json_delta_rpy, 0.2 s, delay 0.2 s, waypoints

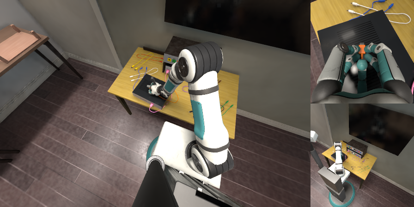R 462 434 852, 34 63 -70, 25 -78 -58, 22, tips 0 -22 146, 21 -7 147, 8 11 147, 12 -17 93, -13 -5 146. Base. Camera -2 212 1637, 39 16 -91, 37 -93 0

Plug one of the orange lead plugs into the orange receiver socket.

{"arm": {"position": {"x": -0.2, "y": 0.2, "z": -7.2}, "rotation": {"roll": 0.2, "pitch": -0.1, "yaw": -0.4}, "grip": 0.16, "thumb": {"thumb_x": 0.0, "thumb_y": -0.2, "thumb_z": 0.1}, "index": {"index_x": 0.1, "index_y": 0.1, "index_z": 0.0}, "middle": {"middle_x": -2.5, "middle_y": 5.6, "middle_z": 1.6}, "ring": {"ring_x": -0.1, "ring_y": 0.3, "ring_z": 0.5}, "little": {"little_x": -3.8, "little_y": 3.5, "little_z": 3.1}}, "base": {"forward": 0.0, "left": -0.4, "turn_left": 0.0}}
